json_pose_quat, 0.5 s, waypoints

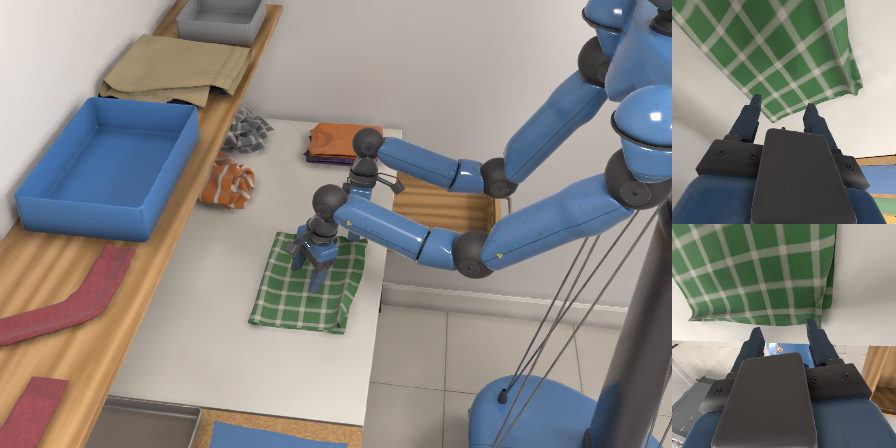R 589 -148 847, 8 27 -96, 1 -96 -27, 61. L 680 47 858, 24 -2 -97, -67 72 -18, 61. Base. Camera 459 1408 2083, 9 -78 -62, -99 -13 2
{"right": {"position": [0.589, -0.148, 0.847], "rotation": [0.136, -0.990, -0.001, -0.039], "gripper": 0.061}, "left": {"position": [0.680, 0.047, 0.858], "rotation": [0.106, -0.369, 0.922, -0.056], "gripper": 0.061}, "base": [0.000, 0.000, 0.000]}

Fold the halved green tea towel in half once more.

{"right": {"position": [0.592, -0.120, 0.846], "rotation": [0.108, -0.993, -0.001, -0.044], "gripper": 0.064}, "left": {"position": [0.712, 0.024, 0.860], "rotation": [0.145, -0.225, 0.961, -0.076], "gripper": 0.064}}
